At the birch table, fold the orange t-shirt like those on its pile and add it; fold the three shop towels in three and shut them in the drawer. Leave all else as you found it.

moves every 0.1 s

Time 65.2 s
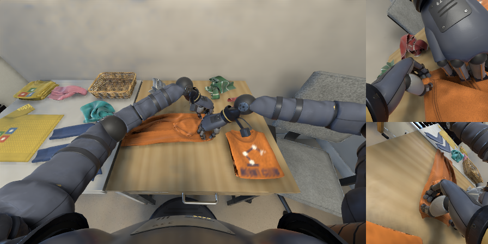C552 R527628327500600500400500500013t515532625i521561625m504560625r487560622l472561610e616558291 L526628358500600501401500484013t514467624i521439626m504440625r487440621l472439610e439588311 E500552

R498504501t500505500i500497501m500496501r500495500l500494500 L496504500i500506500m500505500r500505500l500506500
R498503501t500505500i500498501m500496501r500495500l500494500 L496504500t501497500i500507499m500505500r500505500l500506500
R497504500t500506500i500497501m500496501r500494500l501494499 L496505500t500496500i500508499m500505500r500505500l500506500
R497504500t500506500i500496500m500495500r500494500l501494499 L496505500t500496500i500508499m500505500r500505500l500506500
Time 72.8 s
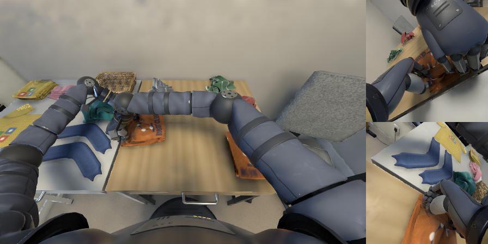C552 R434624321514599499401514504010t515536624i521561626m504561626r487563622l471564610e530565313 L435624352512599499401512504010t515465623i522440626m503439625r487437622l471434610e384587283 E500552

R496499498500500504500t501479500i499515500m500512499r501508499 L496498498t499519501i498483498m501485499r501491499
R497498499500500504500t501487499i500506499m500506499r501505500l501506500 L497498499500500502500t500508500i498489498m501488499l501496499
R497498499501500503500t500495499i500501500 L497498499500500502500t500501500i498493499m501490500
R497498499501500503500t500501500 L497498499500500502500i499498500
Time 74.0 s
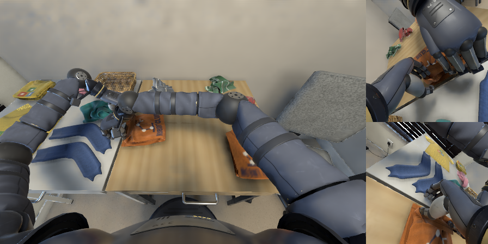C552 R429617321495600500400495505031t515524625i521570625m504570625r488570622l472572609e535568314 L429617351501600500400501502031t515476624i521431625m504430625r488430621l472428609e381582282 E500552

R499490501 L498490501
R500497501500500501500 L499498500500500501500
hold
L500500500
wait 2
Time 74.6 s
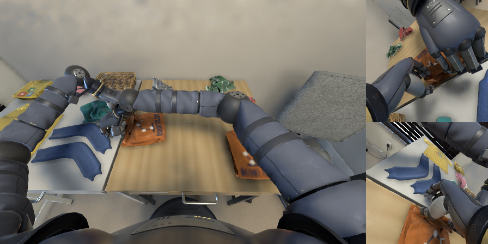C552 R429615322493600500400493504031t515524625i521570625m504570625r488570622l472572609e535567315 L428615352500600500400500501031t515476624i521431625m504431625r488430621l472428609e380581282 E500552

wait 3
L496500500500499500500t500505500i500495500m500495500r500495500l500495500
L491499500i500494500m500494500l500494500
L485499500500498500500
L481498500500496500500r500498500
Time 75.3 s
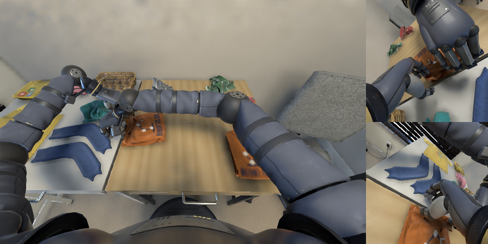C552 R429615322493600500400493504031t515524625i521570625m504570625r488570622l472572609e535567315 L424615352500600500400500499040t515481624i521425625m504425625r488425622l472423609e379581281 E500552

L482494499500493500500
L484491498500489500500
L487488498500488500500
L489485497500488500500
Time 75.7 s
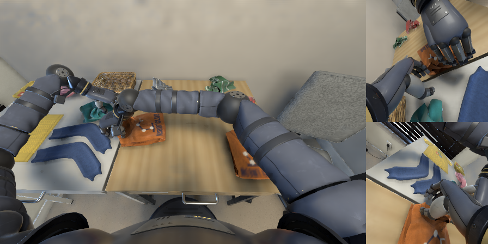C552 R429615322493600500400493504031t515524625i521570625m504570625r488570622l472572609e535567315 L417612351500600500401500485041t515481624i521425625m504425625r488424622l472422609e375578276 E500552

L491484497500487500500
L493485496499486500500
L495486496500486500500
L496488495500486500500e489488484
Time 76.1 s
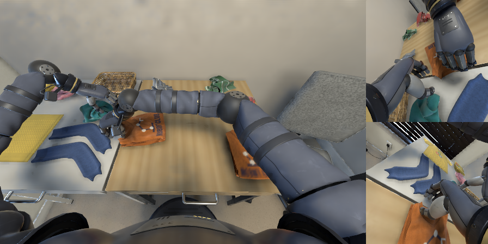C552 R429615322493600500400493504031t515524625i521570625m504570625r488570622l472572609e535567315 L414605350500600500407500464041t515481624i521425625m504425625r488424622l472422609e371575270 E500552

L496488494500486500500
L497487494500487500500
L499490495500489500500
L499493496500492500500
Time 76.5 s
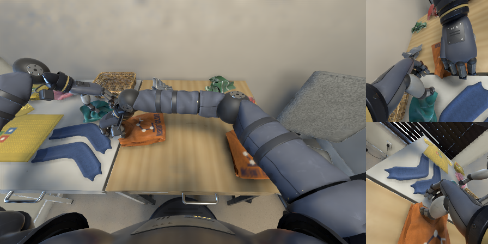C552 R429615322493600500400493504031t515524625i521570625m504570625r488570622l472572609e535567315 L412600347500600500416500446041t515481624i521425625m504425625r488424622l472422609e367570264 E500552

L500496498500496500500
hold
hold
R507497500t500496500i500504500m500504500r500504500l501504500 L498500499500501500500t500502500i500499500m500499500r500499500l500499500
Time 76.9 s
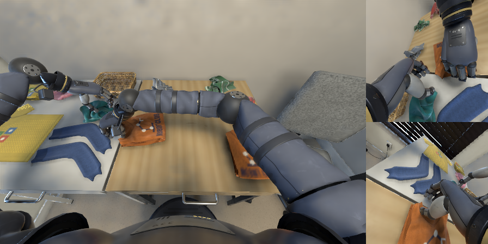C552 R429615322493600500400493504031t515524625i521570625m504570625r488570622l472572609e535567315 L412599347500600500418500443041t515481624i521425625m504425625r488424622l472422609e366569263 E500552

R516493501500499499500t500494500i500506500m500506500r500507500l501506500 L497500497500502500500
R526490503500499498500t500494500 L497500494500504500500
R532490505500498498500i500503500 L498500491500505500500
R535492508500497498500 L500500488500506500500
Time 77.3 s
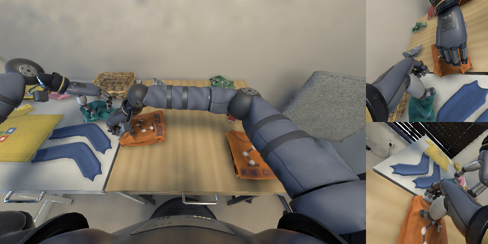C552 R439612323495600500400495503043t515518625i521576626m504576625r488577622l473578609e545565317 L411599344500600500415500448044t515483624i521424625m504424625r488423622l472422609e365568261 E500552

R534494511500497498500e529495503 L501500485500506500500
R531495518500497498500e524494502 L505501483500506500500
R528497523500496498500 L510502483500507500500
R525499527500497498500 L514503483500507500500
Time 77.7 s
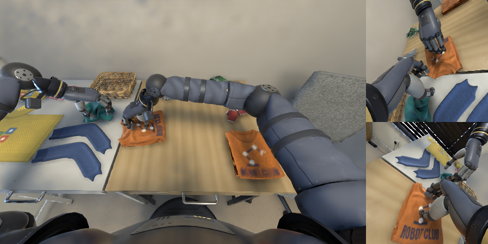C552 R453609331498600501400498497044t515517625i521576626m504576625r488577622l473578609e556564318 L413600337500600500410500457044t515483624i521424625m504424625r488423622l472422609e364566257 E500552

R523499529500497498500 L517504483500506500500
R522499530500496499500 L520504484500507500500
R520500530500496499500 L525505485499508500500
R516501528500497499500 L530507488499507500500
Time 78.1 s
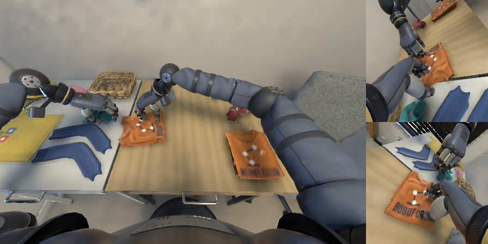C552 R463609344499600501400500492044t515517625i521576626m504576625r488577622l473578609e560565317 L422602330500600500406500467044t515483624i521424625m504424625r488423622l472422609e363567256 E500552

R512502525500497499500 L533509491500506500500
R510503522 L535509493500505499500
R508504519500498500500 L536509494500504499500
R506505515500497500500 L536510496500504500500
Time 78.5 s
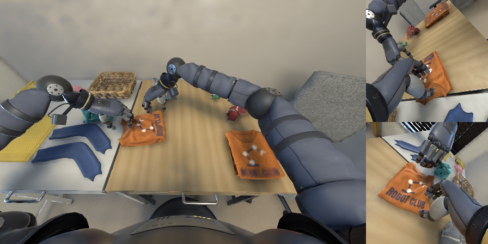C552 R468611354500600500401500488044t515517625i521576626m504576625r488577622l473578609e558566317 L438606326500600500403500474044t515483624i521424625m504424625r488423622l472422609e367573262 E500552

R505505511 L536510497500505500500
R503505507500499500500 L536510498500504500500
R502504504500499500500 L535509499500503500500
R501504502 L535509500500503500500
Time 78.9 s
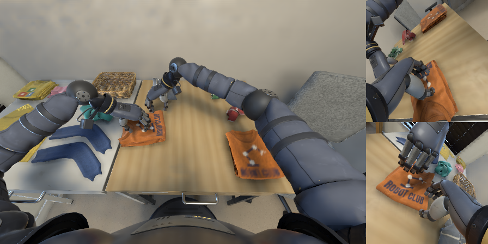C552 R470613357500600500401500486044t515517625i521576626m504576625r488577622l473578609e556567317 L453610326500600500402500480044t515483624i521424625m504424625r488423622l472422609e374581272 E500552

R501505501e499499501 L536510500
R501506501 L536509502501502499500
R501505501 L535509502501503499500
R500504500 L528508502
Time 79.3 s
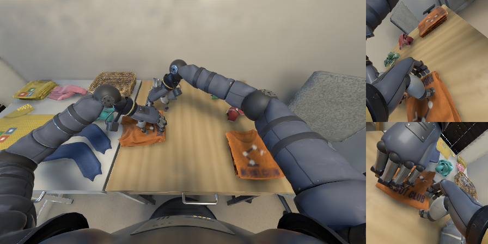C552 R470615358500600500401500486044t515517625i521576626m504576625r488577622l473578609e556568317 L469615326500600500401500484044t515483624i521424625m504424625r488423622l472422609e383588281 E500552

R500503500 L519505502500501500500
R500502500 L510502502
hold
hold
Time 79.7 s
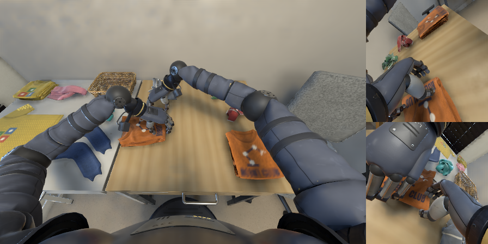C552 R470616358500600500401500486044t515517625i521576626m504576625r488577622l473578609e556568317 L475616327500600500401500485044t515483624i521424625m504424625r488423622l472422609e387590285 E500552

hold
R500503500 L500503500500500501500
R499506501500500501500 L500506501
R498510502500500503500 L499509502500500502500
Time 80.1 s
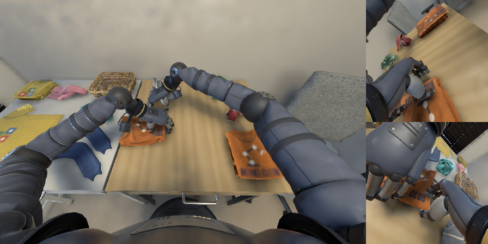C552 R469618358499600500401499486044t515517625i521576626m504576625r488577622l473578609e555569317 L475618327499600500401499485044t515483624i521424625m504424625r488423622l472422609e387590285 E500552

R498512503499499503500 L499512503500500503500
R498513503499499503500 L499513504500500503500
R498513502500500503500 L499513503499500503500
R498510502500500502500 L499510502
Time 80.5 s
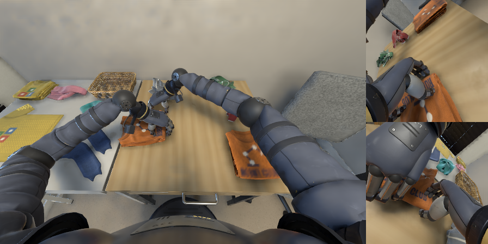C552 R468624360494600499401494485044t515517625i521576626m504576625r488577622l473578609e554574316 L474624329494600499401494485044t515483624i521424625m504424625r488423622l472422609e389592285 E500552

R499507502500500502500 L500507502500500501500
R499504501
L500501500500500501500
hold
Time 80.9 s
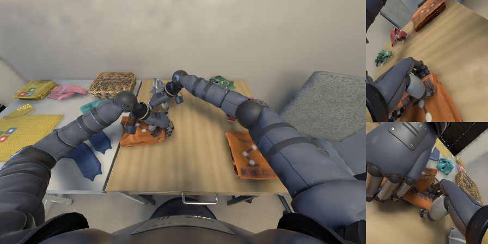C552 R468625360493600499401493485044t515517625i521576626m504576625r488577622l473578609e553575315 L474625329493600499401493485044t515483624i521424625m504424625r488423622l472422609e389592285 E500552

hold
R500501500 L500501500
R501503500 L500504500
R500504499 L500507500
R500504499 L500507500
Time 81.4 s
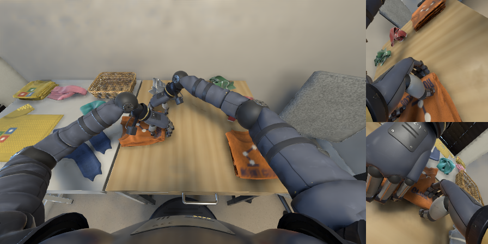C552 R468626360493600499401493485044t515517625i521576626m504576625r488577622l473578609e553576315 L474627329493600499401493485044t515483624i521424625m504424625r488423622l472422609e389593285 E500552

L500506500
Rm499500500 L500505500
R501502501
hold
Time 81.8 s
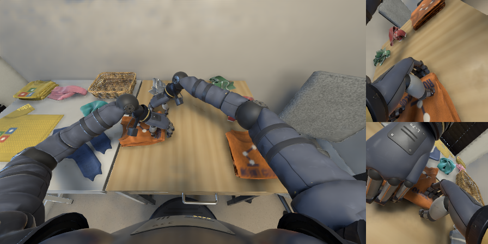C552 R468627360493600499401493485044t515517625i521576626m504576625r488577622l473578609e553576315 L474628329493600499401493485044t515483624i521424625m504424625r488423622l472422609e390593285 E500552

R500502500
R499502500
Lt500499501
R500502501
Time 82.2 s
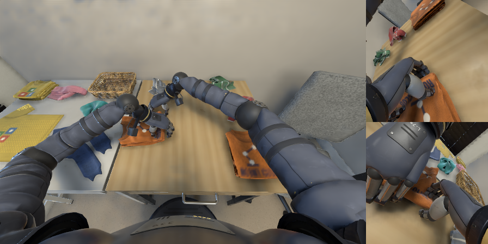C552 R468627360493600499401493485044t515517625i521576625m503576625r488577622l473578609e553576315 L474628329493600499401492485044t515483624i521424625m504424625r488423622l472422609e390593285 E500552

R500503501m501500501
hold
Ri500499499m501500500
hold
Lt500499500
R500502500t500506500i500496501m500495500r500494500l500497500 Lt500494499i500504500m500505500r500505500l500506500
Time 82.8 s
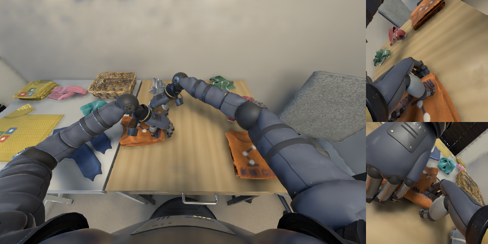C552 R468627360493600499401493485044t515517625i521576625m505576625r488577622l473578609e553576315 L474628329492600499401492485044t515483625i521424625m504424625r488424622l472422609e390593285 E500552

R499501500i500497501 L497503500
R498502500i500496501r500494500l500497500 L496503500i500504501m500505500r500505500l500506500
R497502500t500505500i500495500m500495500r500494500l500497500 L497503500i500504500m500505500r500505500l500506500
R497502500t500505500i500494500m500495500r500494500l500496500 L498503500500500499500t500497500i500504500m500505500r500505500l500505500
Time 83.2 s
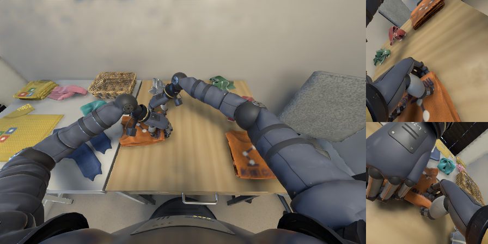C552 R467627360492600499401492485031t515524625i521571626m504570625r488568622l473574609e552576315 L473628329493600499401493485033t515478624i521430625m504431625r488431622l472430609e389593284 E500552

R498503500t500505500i500494500m500495500r500494500l500496500 L497503500t500502500i500506500m500505500r500505500l501505500
R498503500t500505500i500494500m500495500r500494500l500496500 L496503500m500505500r500505500l501505500
R498503501t500505500i500494500m500495500r500494500l500495500 L496503500i500505500m500505500r500505500l500505500
R498504501t500505500i500493500m500495500r500494499l500495500 L496503499i500506500m500505500r500505500l500505500
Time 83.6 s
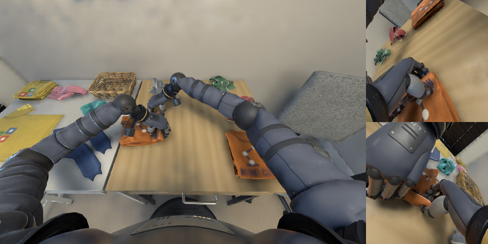C552 R465627360492600499401492485021t515529625i521565626m504565626r488560622l473568610e551576315 L471628329493600499401493485026t515477623i521436625m504437625r488437622l472437609e388593284 E500552

R498504500t500506500i500493500m500495500r500494499l500495500 L496504499m500505500r500505500l500505500
R498504500t500507499i500492499m500495499r500494500l500494500 L496504500i500506500m500505500r500505500l500505500
R498504500t500507499i500491499m500494500l500494500 L496503500t500503501i500506500m500505500r500505500l500505500
R498504500t500508499i500496499r500495500l500494500 L496503500i500506500m500506500r500505500l500505500
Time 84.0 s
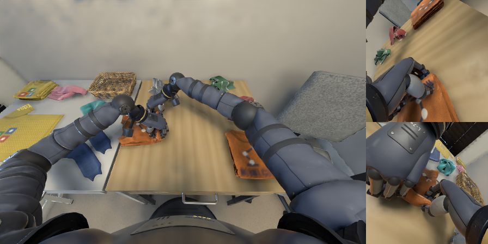C552 R464627359492600499401492485012t515533625i521560626m504559626r488554622l472561610e550576315 L470628329493600500401493485020t515478624i521442626m504443626r488443622l472443609e387592283 E500552

R498504500t500505499m500495500r500495500l500494500 L495504500i500506500m500506500r500505500l500505500
R497504500t500502499m500494499r500495500l500494500 L495504499i500507500m500506500r500505500l500505500
R497504500m500493499r500495500l500494500 L496503499i500507499m501507499r500506500l500505500
R498504501m500494499l500494500 L496504500i499507498m501507499r500506500
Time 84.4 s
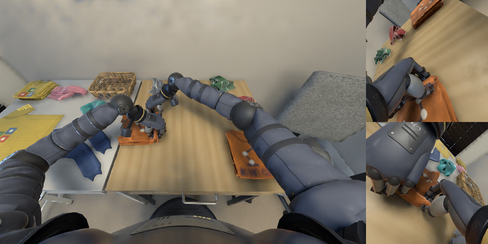C552 R463627359492600499401492485011t515530625i521558625m504555626r488548622l472553610e549576315 L469628329493600500401493485014t515479624i522449626m504450626r487449622l472449609e386592282 E500552

R499504501m500494499l500495499 L497504500t501483497i499509496m501505497l501503500
Rt501513497i500496499m500497498r500503500l500500499 Lt503469491i498515493m501507495r500503499
Rt503527491i499489496m500494497 Lt505459485i498519491m501509494
Rt505539482i499482492m501490494 Lt505463485i498518491m500510495
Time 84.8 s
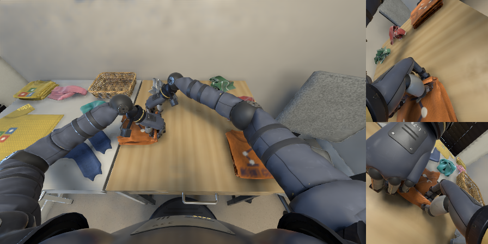C552 R463627359493600499401493485005t515535624i521557625m504554626r488550622l472552609e549576315 L469628329493600500401493485004t514471623i520453625m507452624r487452622l473451609e386592282 E500552

Rt505538480i499481491m501489494 Lt505464485i498520490m499511495
Lt505463484i498520489
Rt504536481i497482492r500499499
Rm500487494l501499500 Lt505462483m500511494
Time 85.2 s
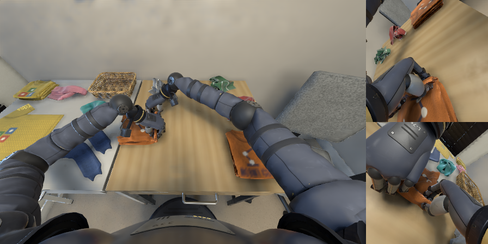C552 R463627359493600500401493485004t517537624i525556625m505556626r488550622l472552609e549576315 L469628329493600500401493485003t514470624i521452625m505452625r487452622l473451609e386592282 E500552

Lm500512494
Ri495482492r500499500
hold
R501500500 L501501500t505462483
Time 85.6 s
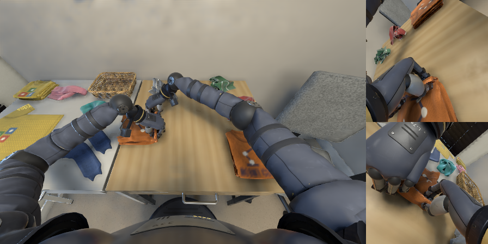C552 R463627359493600500401493485004t517537624i524556625m505556626r487550622l473551609e549576315 L469628329493600500401493485003t514470624i521452625m505452626r487452622l473451609e386592282 E500552

R503495500 L504495500
R505486501 L507485500
R507475501 L508475500
R507469500i496481491m500486493 L507469500
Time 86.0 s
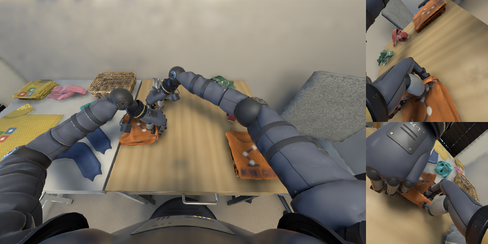C552 R465619359493600499401493485003t517538624i524556625m505556626r487550622l473551609e552573316 L472620328493600499401493485003t514470624i521452625m505452626r487452622l473451609e387590284 E500552

R507468500500501500500 L504468500500501500500
R506469501499503500500 L502469500500503500500
R506469502499505500500e510482504 L500469501500505500500
R506469502500506500500e511480504 L499469501500506500500
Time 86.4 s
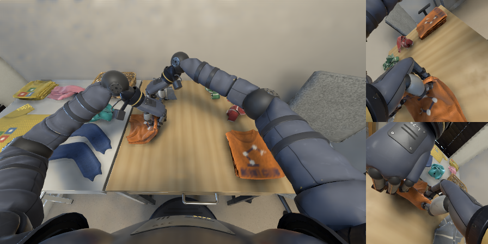C552 R468605360493600499401493491003t517538624i524556625m507556626r487550622l473551609e556567317 L472606329493600500401493491003t515470624i521452625m505452626r487452622l473451609e389585290 E500552

R506469503500506500500 L499469502499506500500
R505469503500505500500 L499469503499506500500
R504469504500505500500 L498469503500506500500
R504470505500507500500 L497470504500507501500
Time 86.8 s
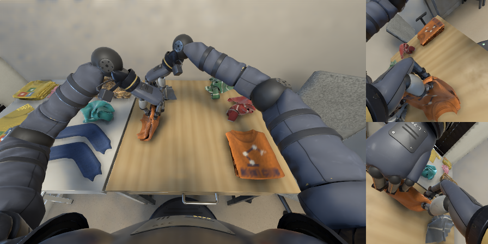C552 R470591361493600500400493499003t517538624i524556625m507556626r487550622l473551609e560559318 L471592330493600500400493500003t515470624i521452625m505452626r487452622l473451609e391579295 E500552

R503471505500509501500 L496472505500508501500
R503472506500511502500 L495473506500510502500
R502473507500512502500 L492474507500512503500
R502475508501512502500e507483499 L489475509501512503500e504490507
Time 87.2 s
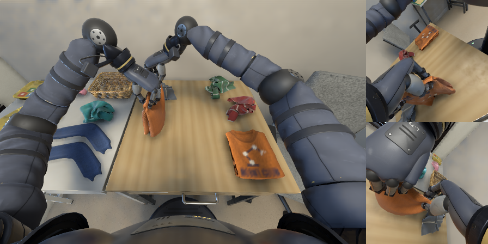C552 R471579364490600502402490516003t516538624i524556625m507556626r487550622l473551609e562553318 L468580333490600502402490516003t515470624i521452625m505452626r487452622l473451609e395572301 E500552

R502476509501512503500e507483499 L488476511501512503500e504476509
R501478509501512503500 L487478512500513503500e498467506
R501482509501512503500 L486481513500512503500e500471505
R501485509501513503500 L485486513501512503500e500476503
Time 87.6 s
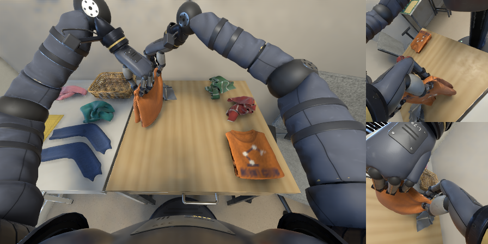C552 R471570369486599505407485534003t516538624i524556625m507556626r487550622l473551609e565546318 L462571339487599505407486535003t516470624i521452625m505452626r487452622l473451609e396561304 E500552

R501489509501513503500 L486490513501512503500e500478502
R500493508501512502500 L487492513501512503500e503481503
R499494508502512502500e501496500 L488493513502513503500e504481503
R499494508502512502500e502492499 L488495514502513503500e504481502
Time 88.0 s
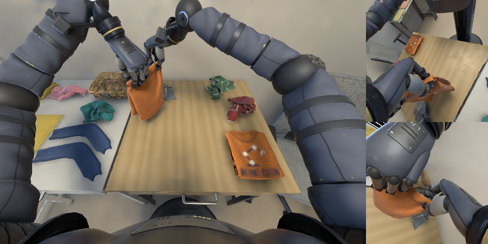C552 R471567373484598510416481551003t515538624i524556625m507556626r487550622l473551609e566544317 L456568345484598510416482552003t516470624i521452625m505453626r487452622l473451609e397551305 E500552

R499496507502513503500 L487496514502512503500e505481503
R498496508502513503500 L487496515502512502500e505483502
R498497508501512502500m498486493 L487496516502512502500e507483503
R497497507501511502500 L488498515501511503500e508486503
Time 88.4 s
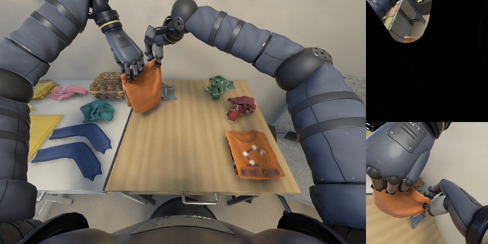C552 R470565376483597515428477566003t514538624i524556625m505556626r487550622l473551609e566540317 L450566352484597515428478566002t517470624i521451625m505453626r487452622l473451609e400543307 E500552

R498498505502508501500 L490499511501509502500e505489501
R499500503501505500500 L494499507501505501500e504493502
Le501497500
hold
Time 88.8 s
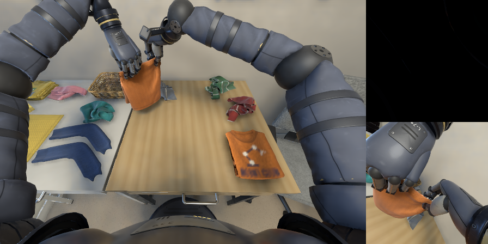C552 R470565378483597517433476570003t514538624i524556625m504556626r487550622l473551609e565539317 L448566355483597517433476570002t517470624i521451625m505453626r487452622l473451609e402540307 E500552

hold
hold
hold
hold
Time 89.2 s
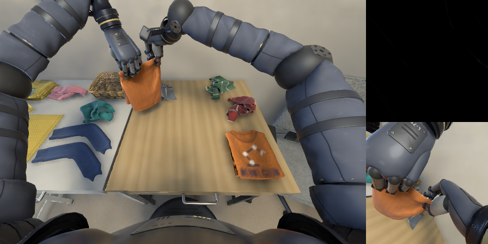C552 R470565378483597517433476570003t514538624i524556625m504556626r487550622l473551609e565539317 L448566355483597517433476570002t517470624i521451625m505453626r487452622l473451609e401540307 E500552

hold
hold
hold
hold
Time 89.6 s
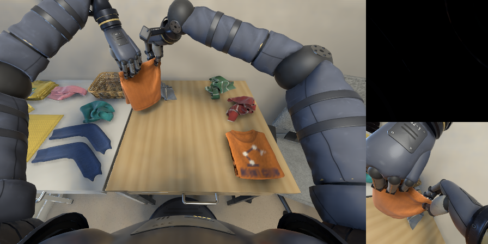C552 R470565378483597517433476570003t514538624i524556625m504556626r487550622l473551609e565539317 L448566355483597517433476570002t517470624i521451625m505453626r487452622l473451609e401540307 E500552

hold
hold
hold
B500500496
L500500500500501500500 B499500487
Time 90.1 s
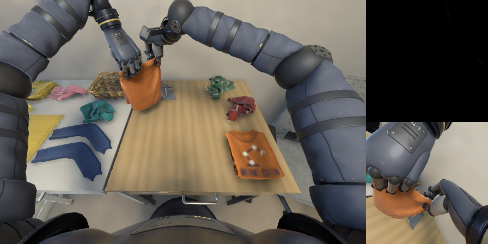C552 R470565378484597517433476570003t514538624i524556625m504556626r487550622l473551609e565539317 L448566355483597517433476570002t517470624i521451625m505453626r487452622l473451609e401540307 E500552

B497500476
B496500465
R503499499 L503499499 B496500454
R503499500500501501500 B495500445
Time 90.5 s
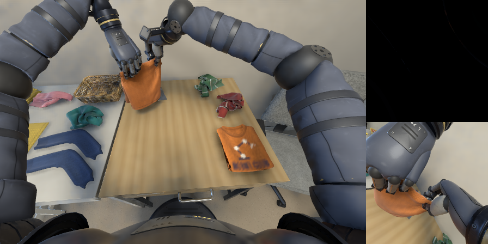C552 R470565378484597517433476570003t514538624i524556625m504556626r487550622l473551609e565539317 L448566355484597517433476570002t517469624i521451625m505453626r487452622l473451609e402540307 E500552

Lt503463483 B494500438
B493500433
R501499499 L501499499 B492500428
B492501425
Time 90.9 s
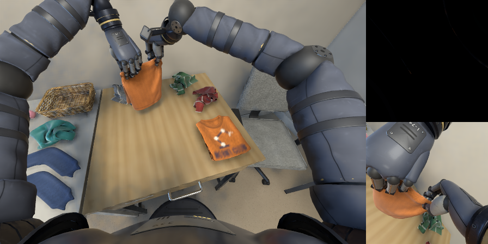C552 R470565378483597517433476571003t514538623i524556625m504556626r487550622l473551609e566539317 L448566355484597517433476570002t518469624i521451625m505453626r487452622l473451609e402540307 E500552

B492501423
Rm501485493 B492501424
B493501427
Rl500499500 B493500431
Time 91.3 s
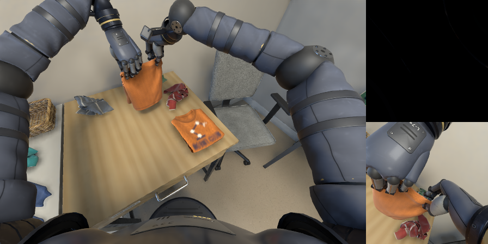C552 R470565378483597517433476571003t513538623i524555625m504557627r487550622l473551609e565539317 L448566355483597517433476571002t518469624i521451625m505453626r487452622l473451609e402540307 E500552

Rr500498499 B493500437
Rt507535482 B494500443
B495500452
R499500500 Lt501463483 B496500462
